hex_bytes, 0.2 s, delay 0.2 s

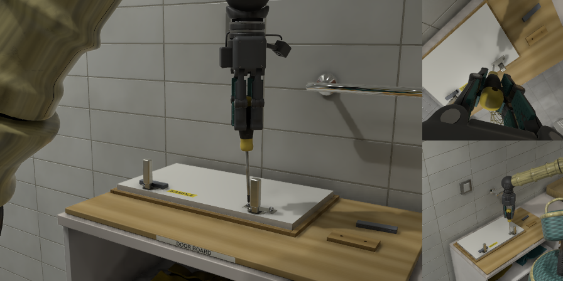R 66 137 843, 1 100 1, 8 1 -100, 31. Camera 344, 0 21 98, 100 0 0

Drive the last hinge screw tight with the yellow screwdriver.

80F8347FB80B7F4293CF2
